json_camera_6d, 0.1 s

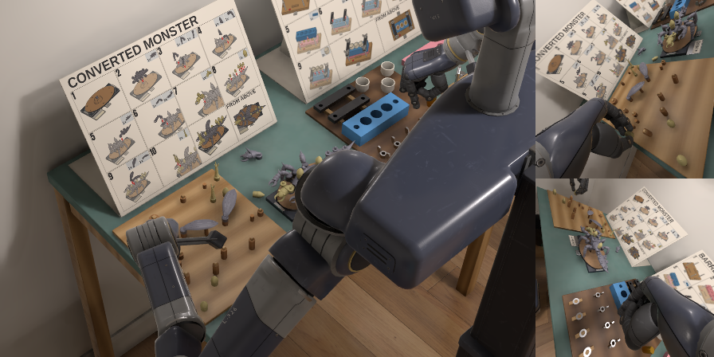R 308 -156 1811, -1 68 73, -99 -11 9, 0, tips 21 44 80, 18 47 124, 6 43 74, -10 40 66, -22 39 59. L -178 155 1601, -1 68 74, 9 74 -67, 5, tips 14 -36 124, 24 -55 126, 6 -56 125, -10 -41 59, -22 -41 54. Base. Camera 1345, 1 -68 -73
{"right": {"position": [0.308, -0.156, 1.811], "rotation": [-0.141, 0.722, -0.677, -0.990, -0.111, 0.087], "gripper": 0.000, "thumb": [0.021, 0.044, 0.080], "index": [0.018, 0.047, 0.124], "middle": [0.006, 0.043, 0.074], "ring": [-0.010, 0.040, 0.066], "little": [-0.022, 0.039, 0.059]}, "left": {"position": [-0.178, 0.155, 1.601], "rotation": [0.996, -0.060, 0.071, 0.092, 0.735, -0.672], "gripper": 0.005, "thumb": [0.014, -0.036, 0.124], "index": [0.024, -0.055, 0.126], "middle": [0.006, -0.056, 0.125], "ring": [-0.010, -0.041, 0.059], "little": [-0.022, -0.041, 0.054]}, "base": [0.000, 0.000, 0.000]}

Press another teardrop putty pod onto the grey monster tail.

{"right": {"position": [0.308, -0.156, 1.811], "rotation": [-0.141, 0.722, -0.678, -0.990, -0.111, 0.087], "gripper": 0.000, "thumb": [0.021, 0.044, 0.081], "index": [0.018, 0.047, 0.125], "middle": [0.006, 0.043, 0.074], "ring": [-0.010, 0.040, 0.066], "little": [-0.022, 0.039, 0.060]}, "left": {"position": [-0.164, 0.119, 1.581], "rotation": [0.997, -0.051, 0.056, 0.075, 0.730, -0.679], "gripper": 0.000, "thumb": [0.016, -0.041, 0.122], "index": [0.023, -0.052, 0.124], "middle": [0.006, -0.055, 0.124], "ring": [-0.010, -0.041, 0.059], "little": [-0.021, -0.040, 0.054]}, "base": [0.000, 0.000, 0.000]}
